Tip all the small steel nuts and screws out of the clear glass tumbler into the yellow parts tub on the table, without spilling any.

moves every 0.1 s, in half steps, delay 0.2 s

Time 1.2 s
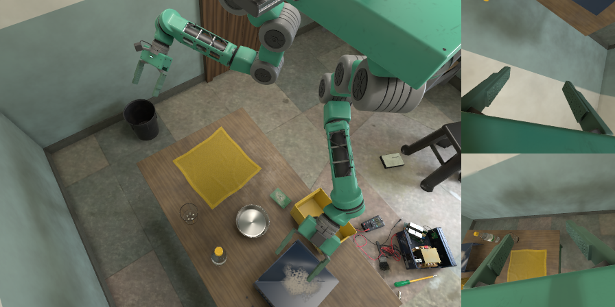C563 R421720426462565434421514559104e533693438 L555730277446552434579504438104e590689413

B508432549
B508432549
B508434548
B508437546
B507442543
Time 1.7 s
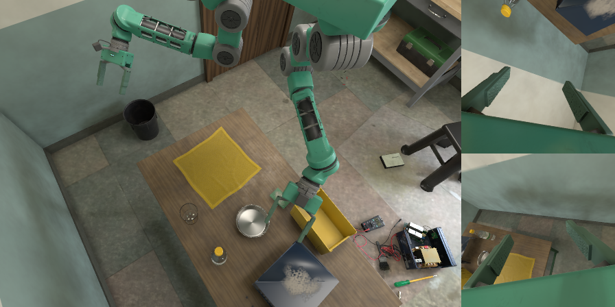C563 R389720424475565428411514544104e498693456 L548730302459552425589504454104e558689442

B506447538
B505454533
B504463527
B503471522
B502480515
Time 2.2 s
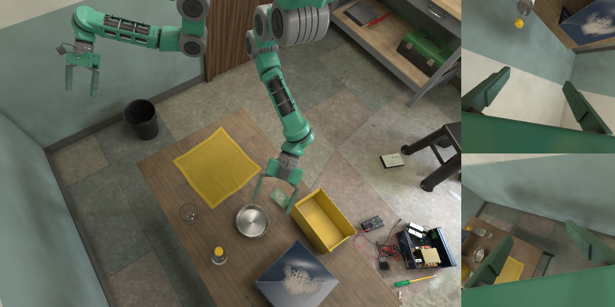C563 R366720419485565425406514531104e469693465 L541730319470552420594504467104e531689460

B501489508
hold
hold
hold
hold
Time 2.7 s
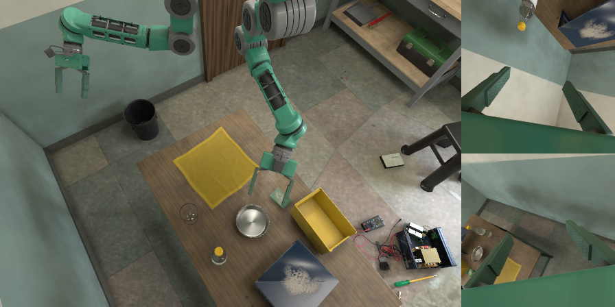C563 R362720417487564425405515528104e463693467 L539730323472552419595504469104e526689463

hold
L487506505499502496500
L474514509498506489500
L465520513498512481500
L465520513495518475500
L467520514494522470500
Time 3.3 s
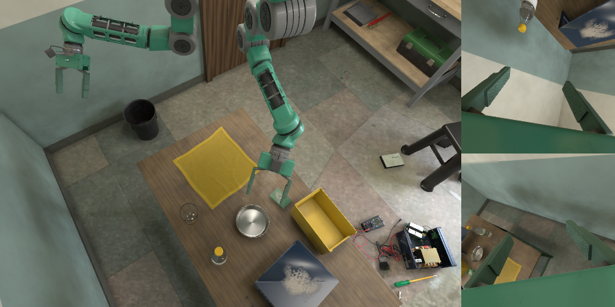C563 R362720417487565425405514528104e463693467 L535732324472553420594499467104e530688466

L471520513494522468500
L473520513496522469500
L473522513496522469500
L471522513494522470500
L471522514494524470500
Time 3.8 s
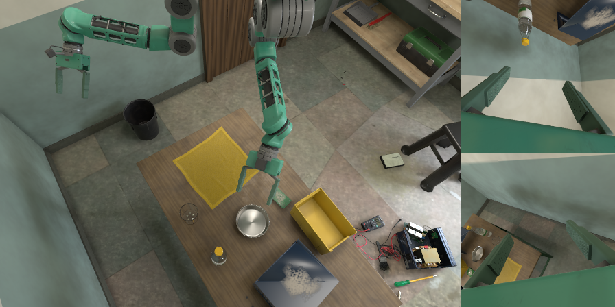C563 R362720417487565425405515528104e463693467 L527737327472557423582472450104e540686470

L471522514496524471500
L471524514496524471500
L471524514496524471500
L473524515496524471500
L473524515496524471500
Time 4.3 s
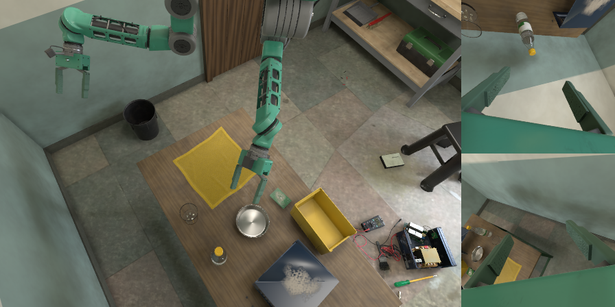C563 R362720417487564425405515528104e463693467 L520743331472561426558450436104e551686470

L471526514496526471500
L471528514493526472500
L471528514493526472500
L470528516495526473500
L471528514495526473500
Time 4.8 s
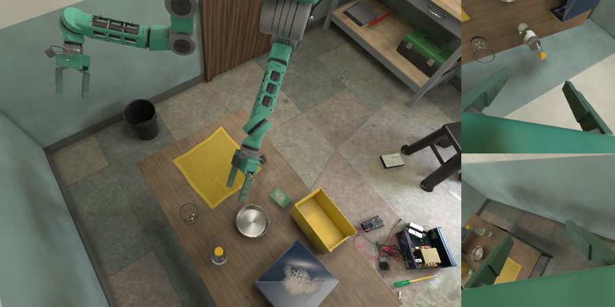C563 R362720417487564425405515528104e463693467 L512750335473565429527434430104e562687466

L471528514495526473500
L473530515495526473500
L473528515495526473500
L473530515497526473500
L471530514497528473500
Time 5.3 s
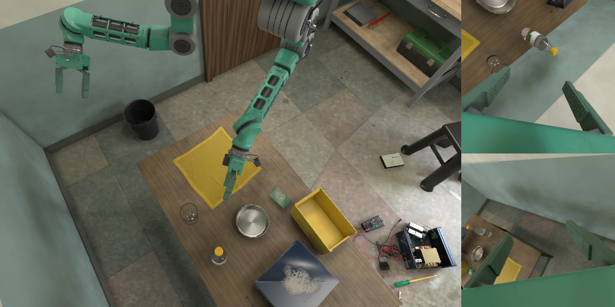C563 R362720417487564425405515528104e463693467 L504758339473569432492429430104e570689458

L471530514495528475500
L473530515495528475500
L475530513497528475500
L473530511497528475500
L473530511495530475500
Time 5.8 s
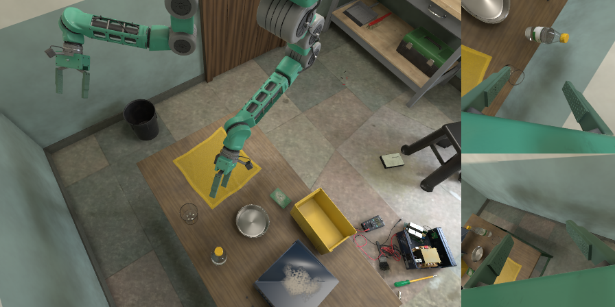C563 R362720417487564425405514528104e463693467 L497766343474573436458432440104e573693450

L473532513495530475500
L475532513496530477500
L475532511496530477500
L478530510496530477500
L476530509496530477500
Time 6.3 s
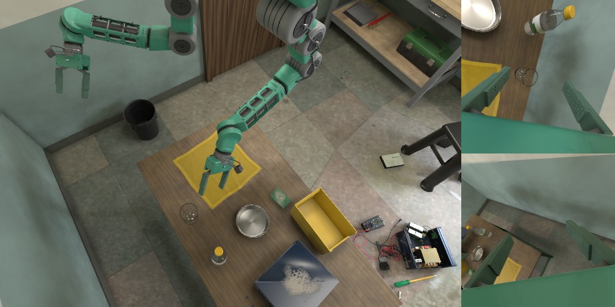C563 R362720417487564425405514528104e463693467 L490774346474576440430443458104e573696443

L476530507496530477500
L478532508496530477500
L480532508496530477500
L480530508496530477500
L478530506496530479500
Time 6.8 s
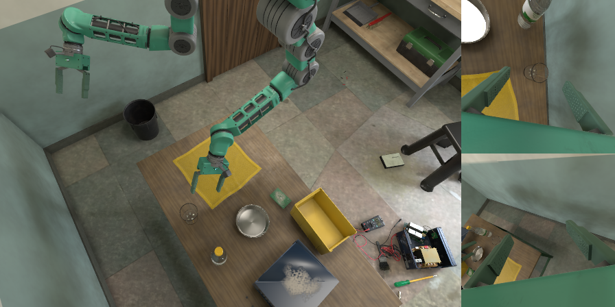C563 R362720417487564425405514528104e463693467 L484783348475579444410459482104e570700436

L479530504496532479500
L481530502496532479500
L483530503498532479500
L483532503498532479500
L482534500498532479500
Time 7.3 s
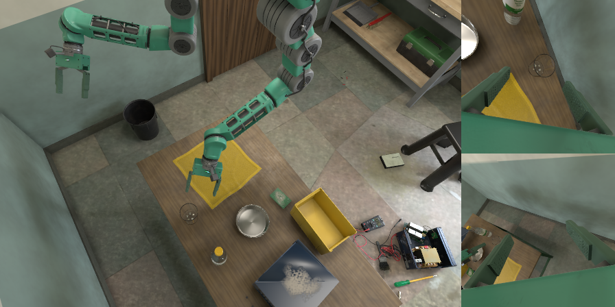C563 R362720417487564425405514528104e463693467 L479791349476582448403479511104e565703431

L480540498496532481500
L477546493497530483500
L480552490497526483500
L483542484498518489500
L488530487
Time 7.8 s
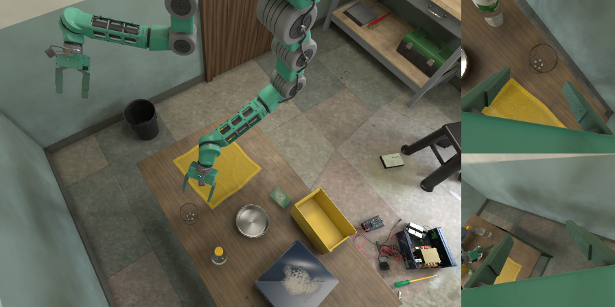C563 R362720417487564425405514528104e463693467 L474801348477585453408496539104e557706426

L495516493500502498500
hold
L500500500
hold
hold
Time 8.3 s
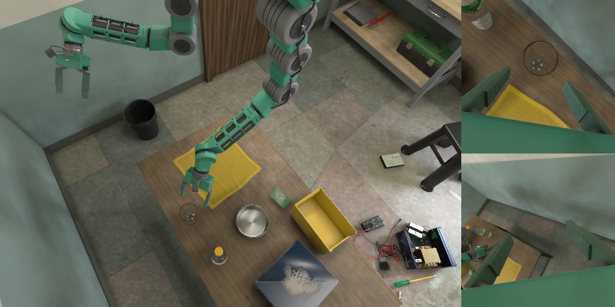C563 R362720417487564425405514528104e463693467 L471807346477586453410500544104e553707423

hold
L498512491
L493526482
L486544471
L481556464
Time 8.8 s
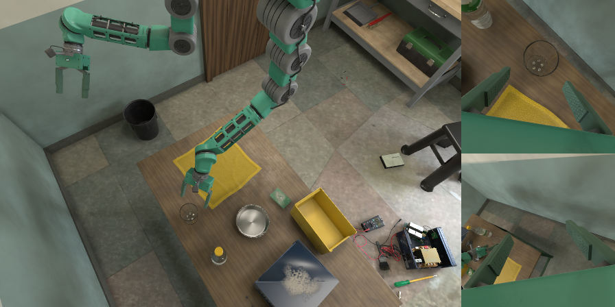C563 R362720417487564425405514528104e463693467 L471810344478586453410500544104e551707422

L483560464
L484556468
L489548475
L488538477500500500463
L493528484
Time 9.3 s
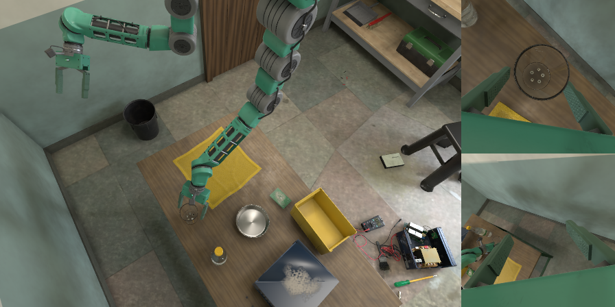C563 R362720417487564425405514529104e463693467 L467824336477586453410500544104e536708410

L496516491
L500506498
hold
hold
L498500500500500502468
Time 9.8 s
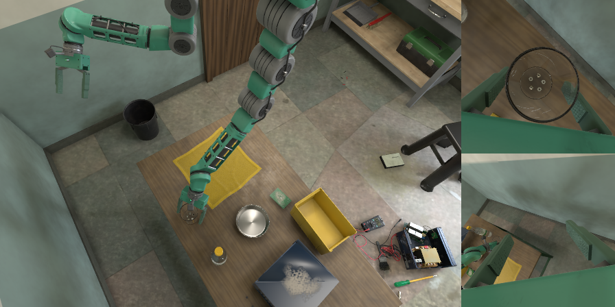C563 R362720417487564425405515528104e463693467 L466828333478586453410500544095e531707406

hold
L500500500500500500500
hold
hold
hold
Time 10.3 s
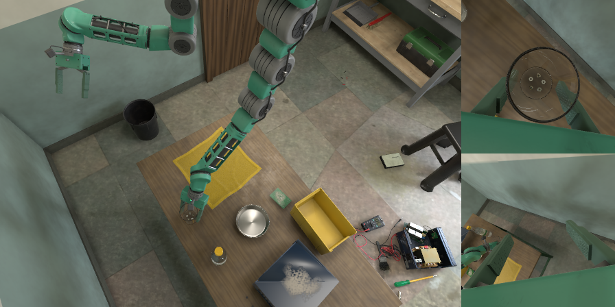C563 R362720417487564425405514528104e463693467 L465828333477585453410500544076e531707406

hold
hold
L500490500
L500474500
L498444498
L500416498
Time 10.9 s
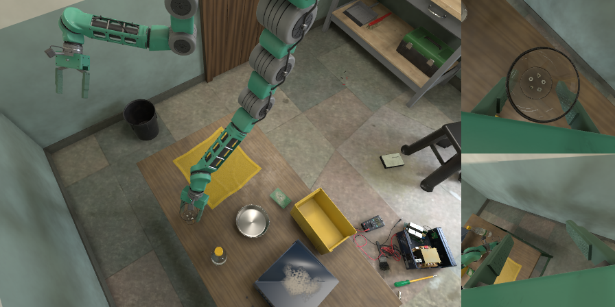C563 R362720417487564425405515528104e463693467 L466827333477586453410500544075e533707408

L506400499
L513394498
L529396498
L549404498
L570418498
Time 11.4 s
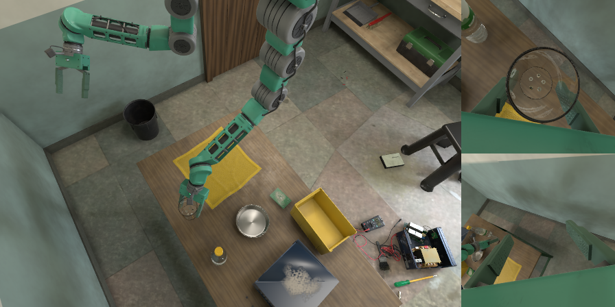C563 R362720417487564425405515528104e463693467 L467804333477586454410500544075e547707420

L580426496
L589438495
L595448497
L598458497
L603464496
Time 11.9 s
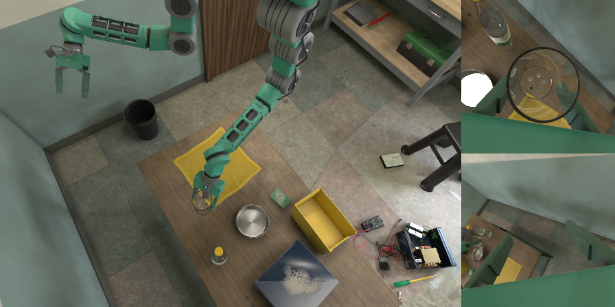C563 R362720417487564425405515528104e463693467 L488784333477586454410500544075e557702437

L607472497500500498500
L606478499501500496500
L606484499501502494500
L611490498502504490500
L613496498502504488500
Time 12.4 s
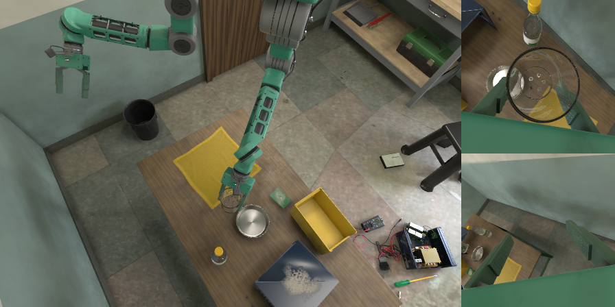C563 R362720417487564425405515528104e463693467 L515776333478586454411501545075e549697452

L614500500503504486500
L614506502505506485500
L614510500506506481500
L616514501506506479500
L616516503508508479500
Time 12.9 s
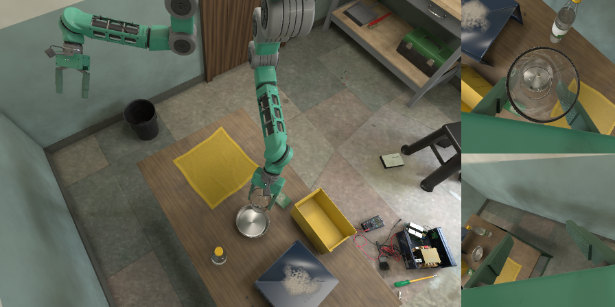C563 R362720417487564425405515528104e463693467 L545776333485589458413509549075e534698449

L616518503509510477500e486524450
L616516501509510475500
L618516501509510473500
L616516501507510473500
L616518501507510473500
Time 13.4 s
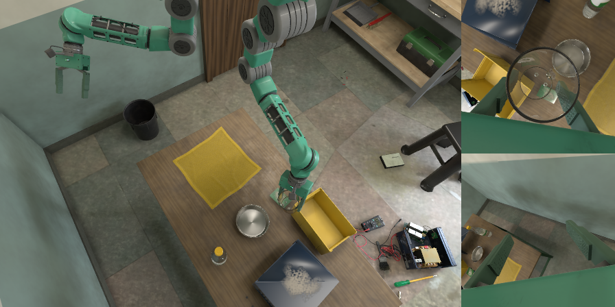C563 R362720417487564425405514528104e463694467 L575780334500594465421521557075e530703436

L616518501510510471500
L616516499510512469500
L616516499510512469500
L612518500511512467500
L605514497511514465500
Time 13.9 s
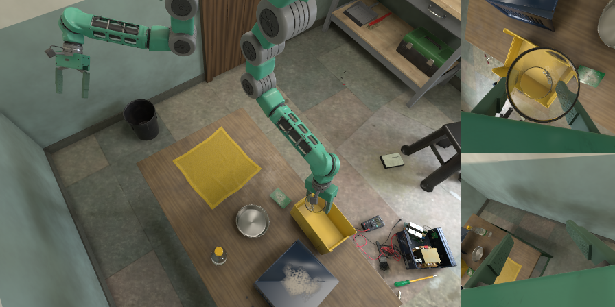C563 R362720417487564425405515528104e463694467 L605785335520594471434534567075e535707424

L591512496513514464500
L575510495513514464500
L553508492511514467500
L532506492508512471500
L516502493507510477500
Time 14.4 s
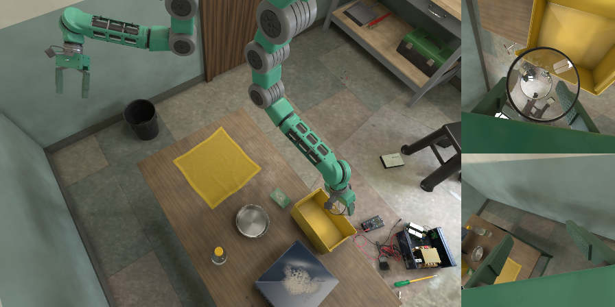C563 R362720417487564425405515528104e463694467 L629789335544587477455543578075e541708417

L505500493505506485500
L501498494
hold
hold
hold
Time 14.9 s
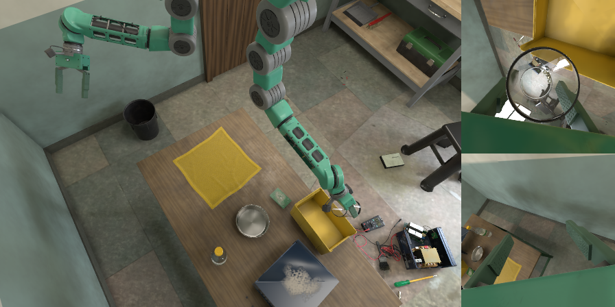C563 R362720417487564425405514528104e463694467 L633790334554581478466545582075e541708417

L500500498501504494500
L500500498503506486500
L498502498506508479500
L499500496510512471500
L498498491511514467500
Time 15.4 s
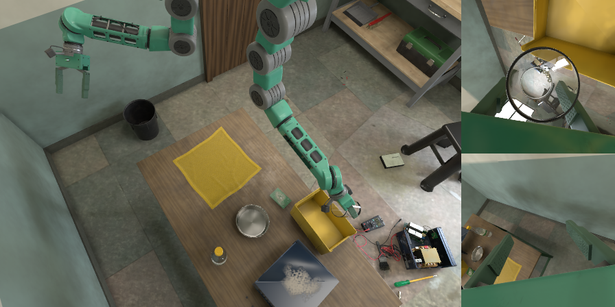C563 R362720417487564425405514528104e463694467 L633790333558578478471546584075e541708417

L496498491511514465500
L495498493511514465500
L495498493511514465500
L495498495511514467500
L491496494511514467500
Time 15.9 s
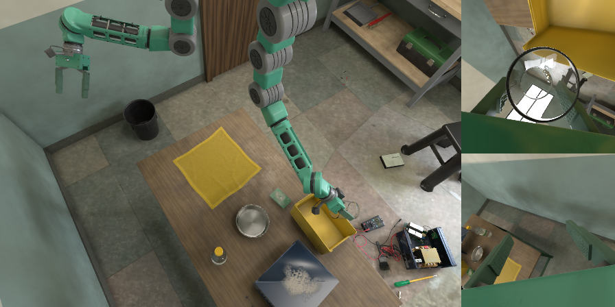C563 R361720417487564425405514528104e463694467 L632790332576560477495542591075e540709419

L491496494511514467500
L491494492510514469500
L491494494509512473500
L491492494509510473500
L491492496509510473500e507494485
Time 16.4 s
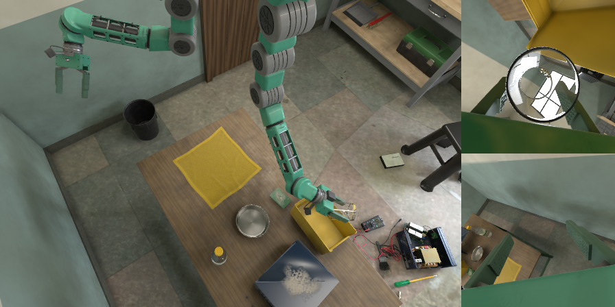C563 R361720417487564425405514528104e463694467 L629789330587539471517531594075e541709417

L491490496509512473500
L491490496509512475500
L489490496507510475500
L488490498507510473500
L489490496507510475500
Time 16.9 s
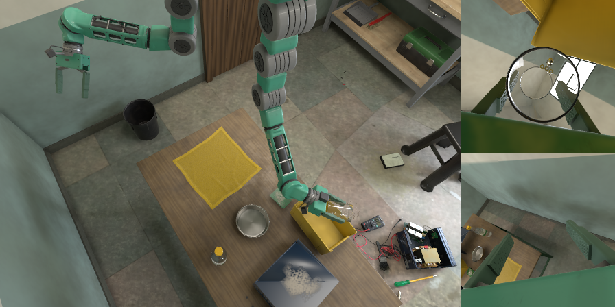C563 R362720417487564425405515528104e463693467 L627787329591521465532517593075e543709414

L490490498509510477500
L491488496506510479500
L494492499505506485500
L496496499504504491500
L498498500501502494500
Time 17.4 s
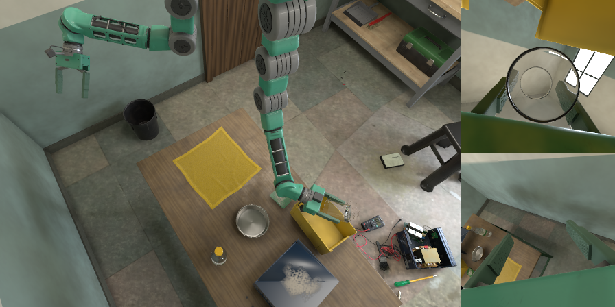C563 R362720417487564425405514528104e463693467 L624785328590505457543503590075e544708410

hold
hold
hold
hold
hold
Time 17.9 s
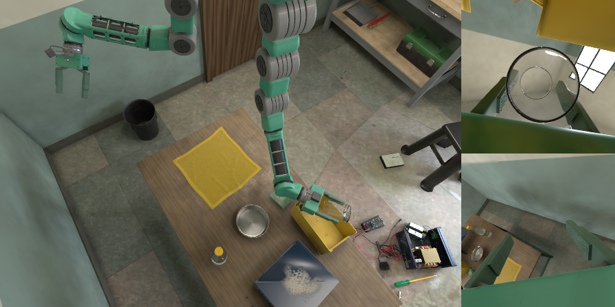C563 R362720417487564425405514528104e463693467 L623785328590502456544501590075e545708409

L504500501499498506500
L508502502496494511500
L512506502492490519500
L514510501490488529500
L514512503489488533500
